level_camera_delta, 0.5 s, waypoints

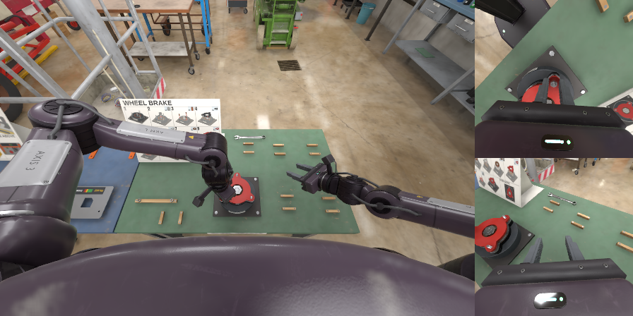R 225 571 309, -50 59 64, 79 0 61, 46. L -60 618 217, 0 100 0, -71 0 70, 20. Base. Head 0 57. Camera 708, 0 84 54, 100 0 0

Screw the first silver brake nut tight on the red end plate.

R500500500500500500500 L500499500500494500480 B500500500
